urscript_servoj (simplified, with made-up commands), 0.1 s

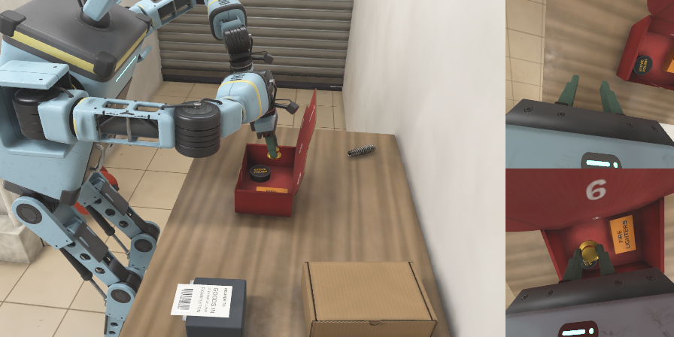R joints 112 8 -94 84 74 -83 80, 546 16 120, 24 -2 -97, -6 -100 0, 27. L joints 142 47 -122 122 90 -67 68, 460 218 163, 19 -1 -98, -5 -100 0, 41. Torso joints 428. Base. Camera 560 -1042 799, -6 82 -58, 100 7 1
right: servoj([1.9535, 0.1420, -1.6378, 1.4586, 1.2952, -1.4542, 1.4038])
right: rq_move(192)
left: servoj([2.4782, 0.8258, -2.1343, 2.1256, 1.5633, -1.1644, 1.1911])
left: rq_move(161)
set_torso([0.428])
set_base([0.000, 0.000, 0.0000])

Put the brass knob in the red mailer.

right: servoj([1.9403, 0.0239, -1.6375, 1.2977, 1.2905, -1.4368, 1.3630])
right: rq_move(202)
left: servoj([2.4786, 0.8252, -2.1338, 2.1266, 1.5634, -1.1645, 1.1927])
set_base([0.000, 0.000, 0.0001])
